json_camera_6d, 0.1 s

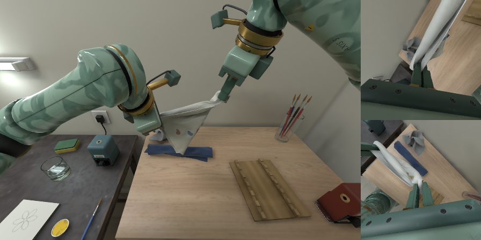R 113 -68 342, -13 55 82, 58 -63 52, 10. L -64 5 390, 16 33 93, 34 86 -37, 2. Base. Head 0 36. Camera 1307, 0 -81 -59
{"right": {"position": [0.113, -0.068, 0.342], "rotation": [-0.807, -0.543, 0.232, 0.576, -0.633, 0.518], "gripper": 0.010}, "left": {"position": [-0.064, 0.005, 0.390], "rotation": [0.927, -0.375, -0.024, 0.341, 0.865, -0.369], "gripper": 0.002}, "base": [0.000, 0.000, 0.000], "head": [0.001, 0.629]}

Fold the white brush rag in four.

{"right": {"position": [0.113, -0.059, 0.346], "rotation": [-0.880, -0.439, 0.181, 0.464, -0.714, 0.524], "gripper": 0.006}, "left": {"position": [-0.073, 0.000, 0.385], "rotation": [0.956, -0.294, -0.016, 0.264, 0.881, -0.393], "gripper": 0.003}, "base": [0.000, 0.000, 0.000], "head": [0.001, 0.631]}
